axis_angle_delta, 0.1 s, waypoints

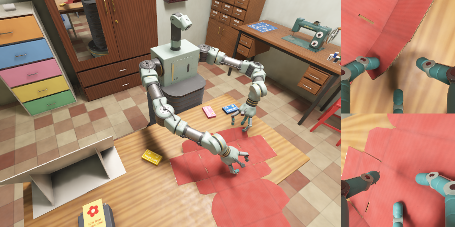R 727 -55 30, 31 58 -76, -34 -68 -65, 64, tips 0 -41 146, 32 22 146, -35 20 146. L 556 130 46, 8 -30 -95, -72 -68 15, 67, tips 0 41 146, 36 -21 146, -36 -21 147. Base. Camera 943 -610 876, -59 37 -71, 53 85 1

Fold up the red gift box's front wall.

right position: -0.5 0.1 -2.1; rotation: -0.29 0.95 0.09 1.2; gripper: 9.7; thumb: 0.0 0.0 0.0; index: 0.5 1.5 0.1; middle: -2.7 2.5 -0.1
left position: -1.0 0.5 -1.2; rotation: 0.19 0.97 0.15 0.2; thumb: 0.0 0.0 0.0; index: 0.0 0.0 0.0; middle: 0.0 0.0 0.0
base: 0.0 0.0 0.0
